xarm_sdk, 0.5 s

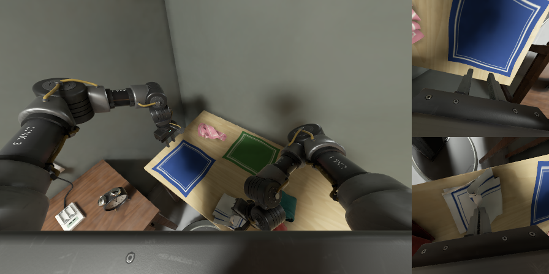R 234 -131 835, 18 28 -94, 53 78 33, 2. L 549 186 913, 0 0 -100, -83 55 1, 33. Base. Head 0 52. Camera 126 -2 1503, 61 0 -79, 0 -100 0
right.set_servo_cartesian([233.5, -131.1, 834.7, 160.7, -0.2, 145.9])
right.set_gripper_position(16)
left.set_servo_cartesian([549.3, 186.0, 912.8, 179.7, 0.1, -123.7])
left.set_gripper_position(254)
base.move(0.0, 0.0, 0.0)
head.move(0.0, 52.1)

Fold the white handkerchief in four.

right.set_servo_cartesian([216.7, -153.4, 809.8, 158.1, -0.4, 145.9])
right.set_gripper_position(0)
left.set_servo_cartesian([548.9, 187.2, 912.7, 179.7, 0.0, -123.7])
base.move(-0.1, 0.0, 0.0)
